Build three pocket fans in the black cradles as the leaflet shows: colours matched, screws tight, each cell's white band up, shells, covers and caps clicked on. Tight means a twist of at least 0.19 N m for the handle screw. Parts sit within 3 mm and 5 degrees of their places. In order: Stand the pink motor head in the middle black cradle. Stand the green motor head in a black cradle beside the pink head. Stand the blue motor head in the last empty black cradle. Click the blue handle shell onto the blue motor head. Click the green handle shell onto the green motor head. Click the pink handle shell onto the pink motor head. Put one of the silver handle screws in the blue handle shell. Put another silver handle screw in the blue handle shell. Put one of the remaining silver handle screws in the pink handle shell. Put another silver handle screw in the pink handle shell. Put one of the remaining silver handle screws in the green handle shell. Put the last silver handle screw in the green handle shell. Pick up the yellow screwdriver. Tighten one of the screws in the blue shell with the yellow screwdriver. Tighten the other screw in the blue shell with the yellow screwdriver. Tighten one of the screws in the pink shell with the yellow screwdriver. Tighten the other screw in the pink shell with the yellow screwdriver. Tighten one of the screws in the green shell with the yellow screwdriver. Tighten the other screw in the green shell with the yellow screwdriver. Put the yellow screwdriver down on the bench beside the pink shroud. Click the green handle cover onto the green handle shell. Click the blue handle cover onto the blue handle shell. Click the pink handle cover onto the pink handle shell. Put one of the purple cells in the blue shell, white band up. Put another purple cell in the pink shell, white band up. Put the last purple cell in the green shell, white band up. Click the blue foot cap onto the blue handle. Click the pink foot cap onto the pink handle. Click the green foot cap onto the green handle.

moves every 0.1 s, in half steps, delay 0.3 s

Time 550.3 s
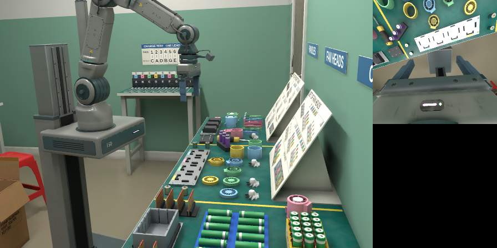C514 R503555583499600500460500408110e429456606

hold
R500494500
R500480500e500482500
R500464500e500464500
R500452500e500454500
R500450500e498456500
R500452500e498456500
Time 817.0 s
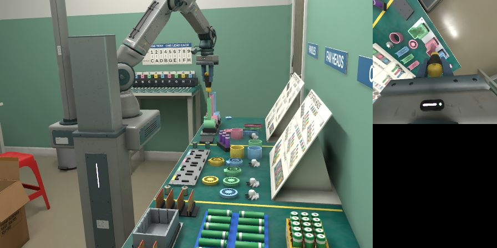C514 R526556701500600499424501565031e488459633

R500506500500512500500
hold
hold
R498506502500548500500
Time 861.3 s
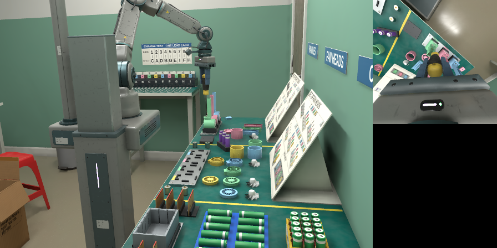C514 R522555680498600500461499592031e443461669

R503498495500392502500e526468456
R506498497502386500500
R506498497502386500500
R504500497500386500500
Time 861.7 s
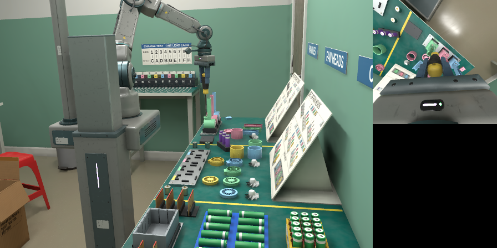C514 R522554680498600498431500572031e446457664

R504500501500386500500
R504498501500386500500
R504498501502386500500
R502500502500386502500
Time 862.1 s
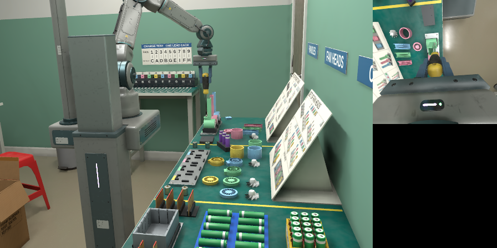C514 R523554680499600497400499498031e451453656

R503500504500386502500
R503500504500386500500
R503500504502386500500
R501500504500386500500
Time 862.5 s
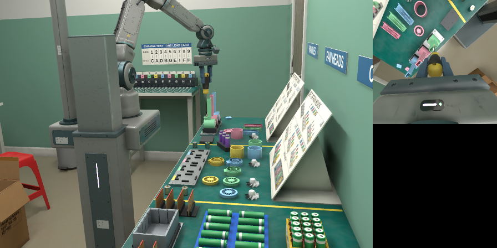C514 R524554680500600498434498425031e455450650

R501500506500386500500
R499500506500384500500
R496498503500384500500
R496500503500386500500
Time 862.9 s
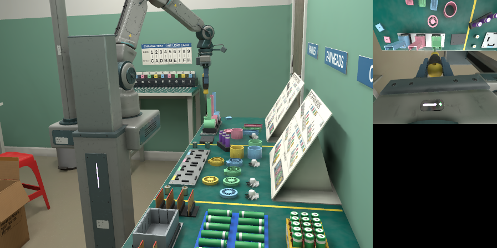C514 R524554681501600499510499401031e458449645

R496500503500386500500
R496500503500386500500
R496498501500386500500
R494500501500386500500
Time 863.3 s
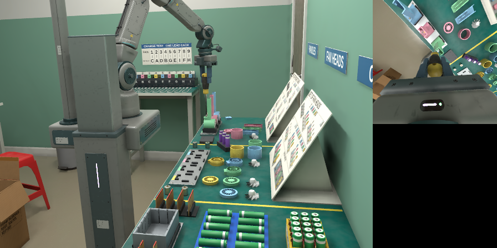C514 R523555682501600500581499441031e461448641

R496500499500386500500
R495502497500392500500
R498506498500432500500
R498510500
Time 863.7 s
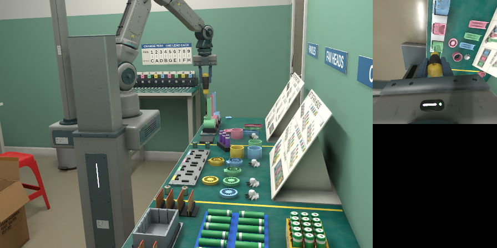C514 R522555683500600500598500519031e464448637

R500510500500512500500
R502506500500538500500
R504506501500574502500
R504506501500604502500
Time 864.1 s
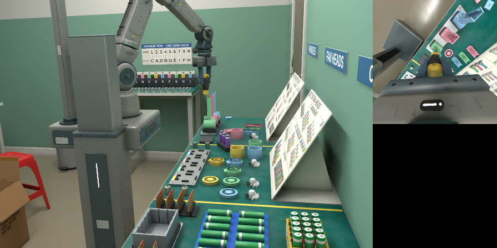C514 R522556682500600500583500556031e465448636

R504506501500620500500
R504506499500624500500
R504506499500626500500
R504506497500626500500
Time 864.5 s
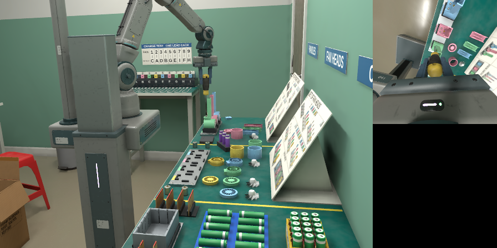C514 R523556682500600501600500502031e463448639

R504506497500624500500
R503506495500624500500
R501506496500624500500
R499506496498626500500e478510533
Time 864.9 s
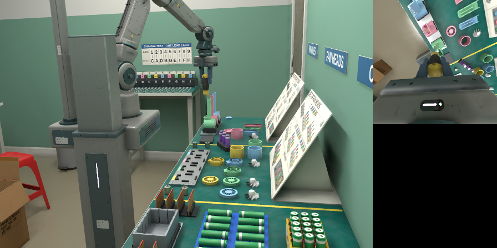C514 R524556682501600500566499424031e460449643

R499506496498626500500
R497506496498624500500
R497506494500624500500
R495506495500626500500
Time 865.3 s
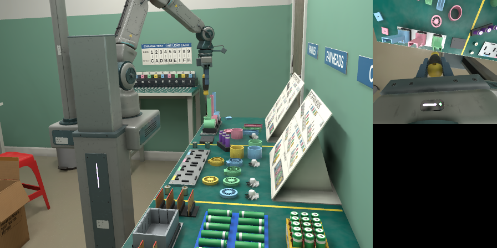C514 R524556681500600499484499401031e457450649

R495506497498626500500
R496506499498624500500
R494508499498624500500
R494508501498624500500
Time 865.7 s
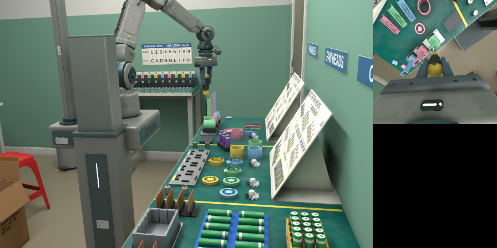C514 R523556680500600499414499449031e453452654

R494508501498624500500e469530553
R494508503498626500500e466540561
R495508505498626500500
R497508505498616500500
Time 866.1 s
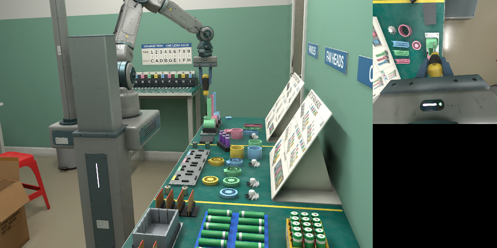C514 R522556680499600499406499533031e448456662

R498508502498576500500
hold
R498508500498508500500
hold
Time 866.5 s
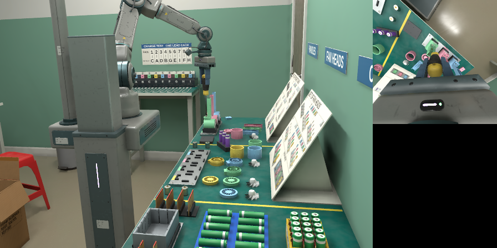C514 R522556681498600500461499592031e442462671

hold
R500498500
R500490500498494502500
R502490498500456500500
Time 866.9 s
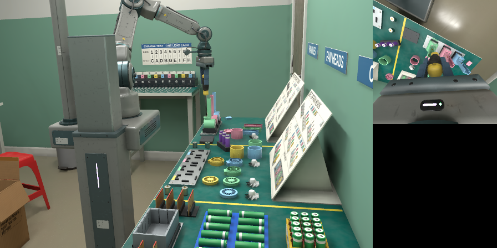C514 R522556681499600500466500594031e442463671

R503492495502412500500
R503496495502390500500
R504498499500386500500
R504500499500386500500
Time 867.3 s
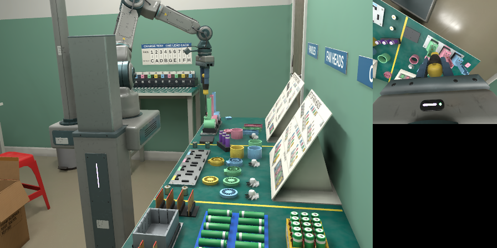C514 R522554681499600499447500585031e444460667

R504500499500386500500
R504500499500386500500
R504500501500386500500
R504498501500386500500
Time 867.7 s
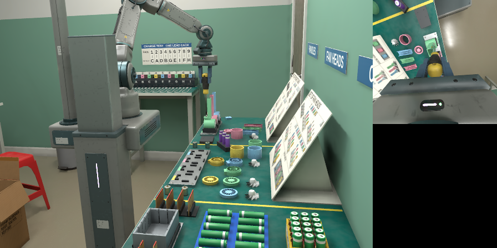C514 R523554680499600498402499519031e448454659

R504498501500386502500
R503500504500386502500
R503500506502386500500
R501500506502386500500
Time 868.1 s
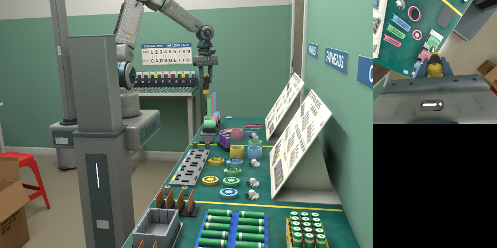C514 R523554680500600498420499440031e453451653

R501500504500386500500
R501500504500386500500
R499500504500386500500
R496498503500386500500
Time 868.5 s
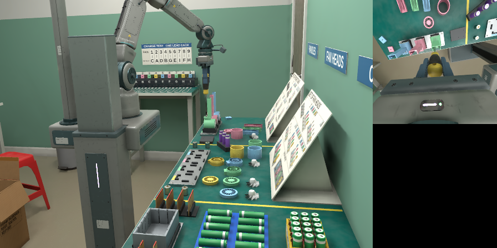C514 R524555681501600499490499401031e457450647

R496500503500384500500
R496500503500384500500
R496500503500386500500
R496500501500386500500
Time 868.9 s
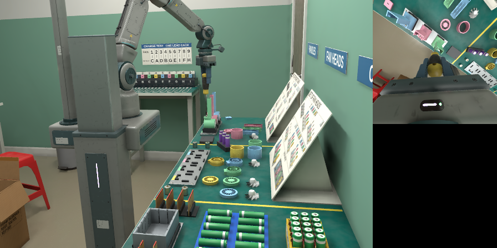C514 R523555682501600500566499425031e460449643

R496500499500386500500
R496500499500386500500
R496500499500392500500
R496506499500432500500
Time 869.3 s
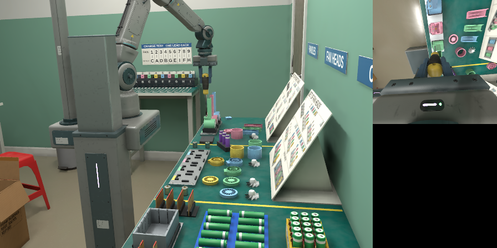C514 R523555682500600500600500499031e463448639

R498510500
R500510500500514500500
R500508502500538502500
R502506502500570502500
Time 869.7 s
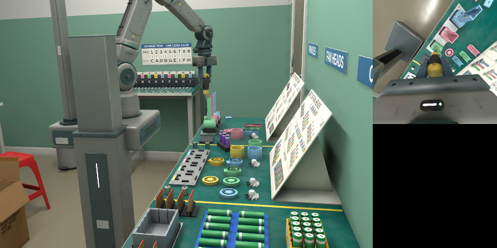C514 R522556682500600501583500556031e465448637

R504506501500598500500
R504506501500612500500
R504506499500616500500e486506526
R504506499500616500500
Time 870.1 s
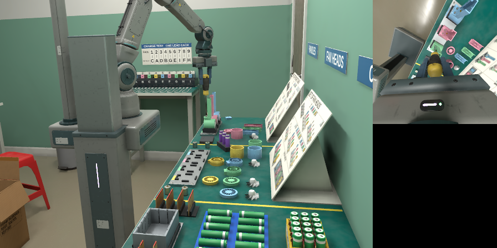C514 R522556682500600501597500525031e463448639

R504506497500616500500
R504506497500616500500
R503506495500618500500
R501506496500618500500
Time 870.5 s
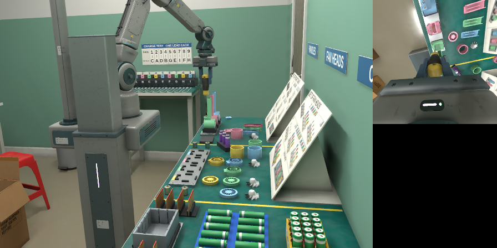C514 R523556682501600500585499447031e460449643

R501506496500616500500
R499506496500616500500
R499506496500616500500
R497506496500618500500
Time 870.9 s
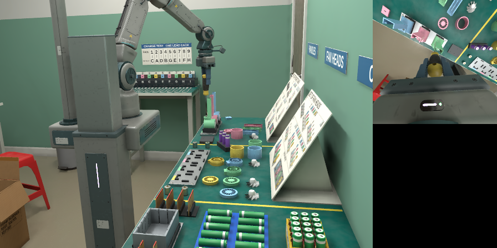C514 R524556681501600499519499402031e457450647

R497506496500618500500e479514537
R497506496498616500500
R496506499498616500500
R496506499498616500500
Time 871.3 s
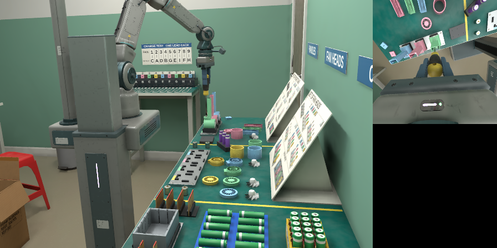C514 R524556680500600499441499419031e454452653

R494506499500616500500
R494506499498616500500
R494506501498618500500
R494506503498618500500
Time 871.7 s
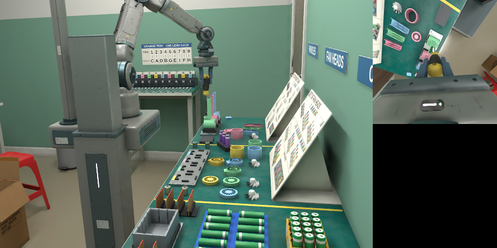C514 R523556680499600498401499487031e449455660

R494506503498616500500
R496506503498616500500
R497506505498608500500
R498506502498572500500
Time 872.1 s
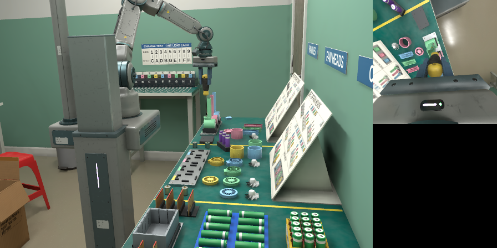C514 R522556680499600499423500564031e444460667

hold
R500506500
hold
R500504500
